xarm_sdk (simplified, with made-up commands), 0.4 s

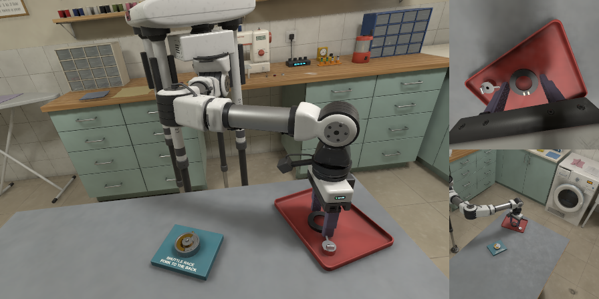R 823 -10 870, -1 -1 -100, -90 43 0, 64. Camera 1094 -327 1275, -81 32 -49, 42 90 -10
arm.set_servo_cartesian([823.5, -9.5, 869.8, 180.0, -1.0, -115.6])
arm.set_gripper_position(494)

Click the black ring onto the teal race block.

arm.set_servo_cartesian([823.6, -9.7, 867.6, 180.0, -0.9, -115.6])
arm.set_gripper_position(354)
